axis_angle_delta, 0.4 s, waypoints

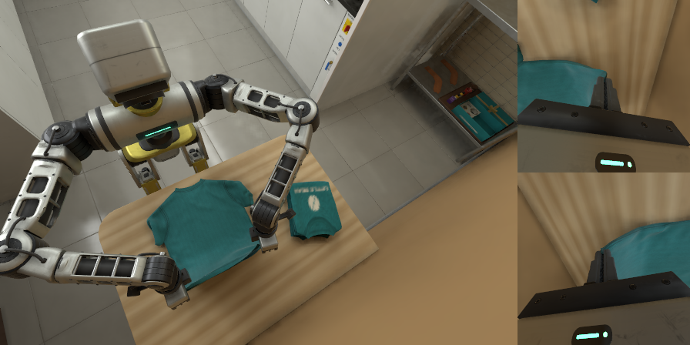R 527 -129 930, 24 0 -97, -97 -1 -24, 3. L 525 156 931, 24 1 -97, 94 -26 23, 3. Base. Camera 574 -14 1768, -30 30 -91, 48 87 12

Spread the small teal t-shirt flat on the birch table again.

right position: 0.7 -0.1 -1.0; rotation: -0.90 0.29 -0.33 0.1; gripper: 0.5
left position: 1.0 -0.1 -1.0; rotation: 0.85 -0.22 -0.48 0.3; gripper: 0.0
base: 0.0 0.0 0.0
